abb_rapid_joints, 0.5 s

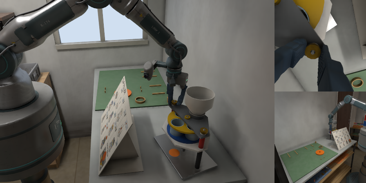R joints -5 55 78 0 47 -47, 686 52 219, 0 -1 -100, -79 62 0, 28. Torso joints 371. Base. Camera 416 -740 733, 12 87 -49, 99 -14 -1
MoveAbsJ [-4.7,54.8,78.5,-0.5,46.6,-46.9], vmax, fine, tool0;
g_MoveTo 27.9;
Set_torso [370.8];
Set_base [0.0,0.0,0.0];

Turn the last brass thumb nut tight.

MoveAbsJ [-4.8,56.6,74.7,0.0,48.4,18.0], vmax, fine, tool0;
g_MoveTo 0.0;
Set_base [0.0,-0.1,0.0];
